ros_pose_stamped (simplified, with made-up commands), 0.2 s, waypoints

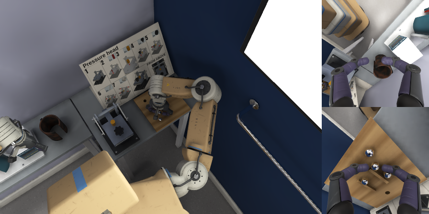R 402 -331 841, 0 0 -100, 64 77 0, 27, tips 0 -22 130, 0 22 130. L 402 215 1023, 0 -1 -100, 59 81 0, 27, tips 0 22 130, 0 -22 131. Base. Camera -76 -118 2080, 37 -17 -91, -42 -91 0
right_pose: {position: {x: 0.4018, y: -0.3310, z: 0.8410}, orientation: {x: 0.342, y: 0.940, z: 0.002, w: 0.000}}
right_gripper: {position: 0.0274}
right_thumb: {thumb_x: 0.0000, thumb_y: -0.0224, thumb_z: 0.1297}
right_index: {index_x: 0.0000, index_y: 0.0216, index_z: 0.1303}
left_pose: {position: {x: 0.4021, y: 0.2150, z: 1.0230}, orientation: {x: 0.310, y: 0.951, z: -0.002, w: 0.003}}
left_gripper: {position: 0.0266}
left_thumb: {thumb_x: 0.0000, thumb_y: 0.0216, thumb_z: 0.1302}
left_index: {index_x: 0.0000, index_y: -0.0217, index_z: 0.1310}
base: {forward: 0.0000, left: 0.0000, turn_left: 0.000}

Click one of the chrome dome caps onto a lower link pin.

right_pose: {position: {x: 0.4016, y: -0.3309, z: 0.8412}, orientation: {x: 0.341, y: 0.940, z: 0.002, w: 0.000}}
right_gripper: {position: 0.0245}
right_thumb: {thumb_x: 0.0000, thumb_y: -0.0194, thumb_z: 0.1297}
right_index: {index_x: 0.0000, index_y: 0.0192, index_z: 0.1303}
left_pose: {position: {x: 0.4022, y: 0.2149, z: 1.0230}, orientation: {x: 0.310, y: 0.951, z: -0.002, w: 0.002}}
left_gripper: {position: 0.0264}
left_thumb: {thumb_x: 0.0000, thumb_y: 0.0211, thumb_z: 0.1302}
left_index: {index_x: 0.0000, index_y: -0.0211, index_z: 0.1309}
